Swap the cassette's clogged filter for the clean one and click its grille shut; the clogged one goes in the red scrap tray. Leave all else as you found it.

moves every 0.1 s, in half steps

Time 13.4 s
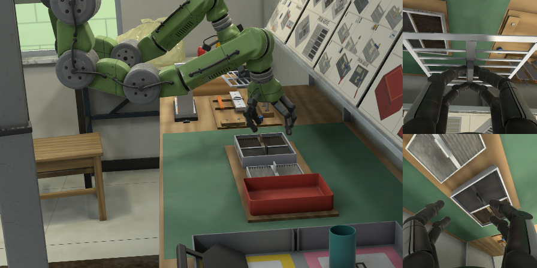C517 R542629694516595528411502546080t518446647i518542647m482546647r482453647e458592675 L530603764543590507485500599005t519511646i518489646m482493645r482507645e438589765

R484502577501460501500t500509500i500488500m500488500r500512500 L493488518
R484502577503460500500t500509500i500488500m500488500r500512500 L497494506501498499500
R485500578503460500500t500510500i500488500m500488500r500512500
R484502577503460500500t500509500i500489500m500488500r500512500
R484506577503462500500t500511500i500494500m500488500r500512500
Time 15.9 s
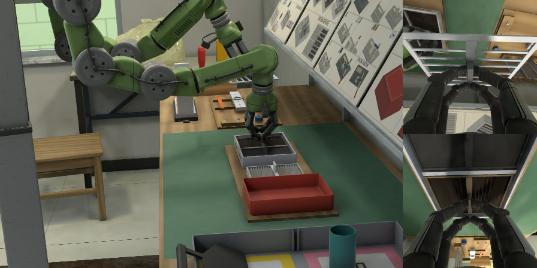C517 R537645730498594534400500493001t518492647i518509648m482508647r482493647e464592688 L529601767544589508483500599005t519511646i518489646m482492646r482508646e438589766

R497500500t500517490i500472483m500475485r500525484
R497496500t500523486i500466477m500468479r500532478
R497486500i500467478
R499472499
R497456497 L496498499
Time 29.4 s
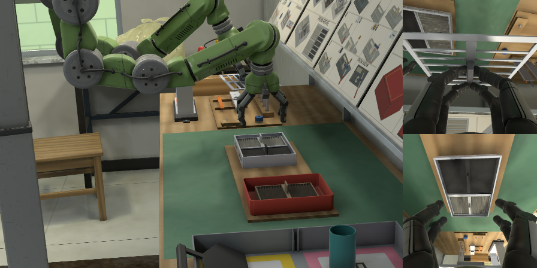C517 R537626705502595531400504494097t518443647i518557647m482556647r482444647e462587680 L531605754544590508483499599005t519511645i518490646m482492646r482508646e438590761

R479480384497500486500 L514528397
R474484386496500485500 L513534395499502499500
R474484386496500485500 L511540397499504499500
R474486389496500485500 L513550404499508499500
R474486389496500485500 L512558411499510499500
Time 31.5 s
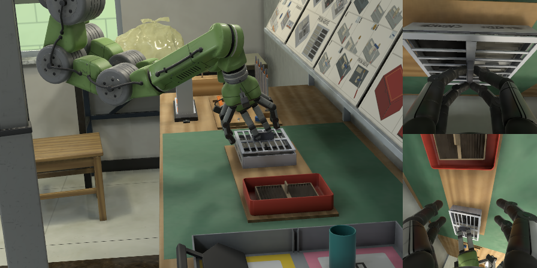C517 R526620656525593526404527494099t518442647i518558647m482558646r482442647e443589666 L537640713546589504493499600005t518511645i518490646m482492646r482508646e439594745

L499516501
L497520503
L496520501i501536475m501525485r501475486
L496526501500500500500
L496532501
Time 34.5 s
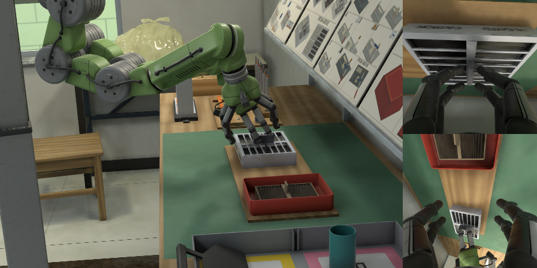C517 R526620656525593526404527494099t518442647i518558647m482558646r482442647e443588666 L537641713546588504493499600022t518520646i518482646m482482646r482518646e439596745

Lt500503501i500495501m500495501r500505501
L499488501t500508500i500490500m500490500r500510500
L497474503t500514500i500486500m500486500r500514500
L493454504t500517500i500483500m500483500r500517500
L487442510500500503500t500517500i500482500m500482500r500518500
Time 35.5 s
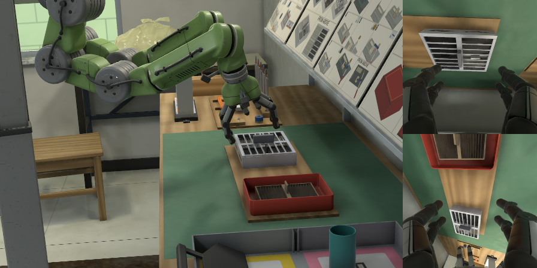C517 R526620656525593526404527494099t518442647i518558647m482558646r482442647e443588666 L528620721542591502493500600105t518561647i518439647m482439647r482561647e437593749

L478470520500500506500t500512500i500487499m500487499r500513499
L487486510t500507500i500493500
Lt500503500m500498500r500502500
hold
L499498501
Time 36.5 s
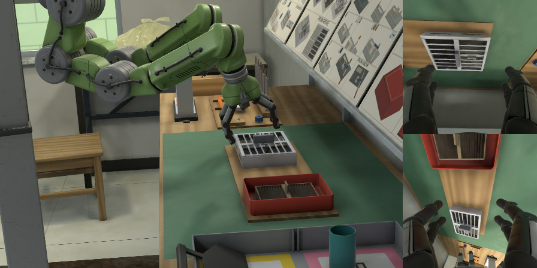C517 R526620656525593526404527494099t518442647i518558647m482558646r482442647e443588666 L526616724539592503493500600126t518574646i518426647m482426646r482574646e437592749

hold
hold
hold
hold
hold
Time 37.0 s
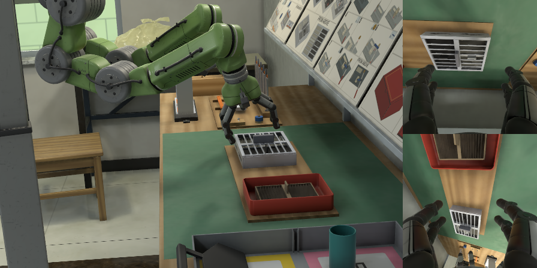C517 R526620656525593526404527494099t518442647i518558647m482558646r482442647e443588666 L526616724539592503493500600126t518574646i518426647m482426646r482574646e437592749

done
